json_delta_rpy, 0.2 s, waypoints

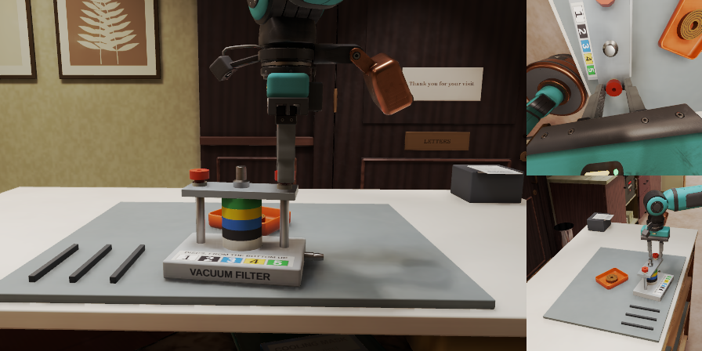R 694 -76 142, -1 0 -100, 88 -47 -1, 34. Base. Camera 219 211 231, 87 -47 -17, -47 -88 0

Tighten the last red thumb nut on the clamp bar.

{"arm": {"position": {"x": 0.0, "y": 0.0, "z": -0.3}, "rotation": {"roll": -0.2, "pitch": -0.4, "yaw": 39.5}}, "base": {"forward": 0.1, "left": 0.0, "turn_left": 0.0}}
